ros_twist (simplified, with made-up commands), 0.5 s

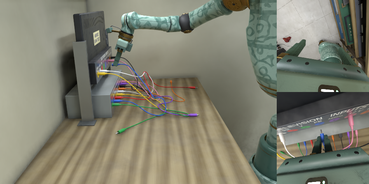R 271 -732 970, 23 -32 -92, -81 -59 0, 11. L 461 242 885, 0 0 -100, 0 -100 0, 110. Base. Camera 1176 181 1230, -72 -62 -31, -64 77 -5

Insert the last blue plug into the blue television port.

right_twist: {linear: {x: 0.004, y: -0.006, z: 0.005}, angular: {x: 0.00, y: 0.01, z: 0.01}}
right_gripper: {position: 0.000}
left_twist: {linear: {x: 0.000, y: 0.000, z: 0.000}, angular: {x: 0.00, y: 0.00, z: 0.00}}
left_gripper: {position: 0.110}
cmd_vel: {linear: {x: 0.000, y: 0.000}, angular: {z: 0.000}}
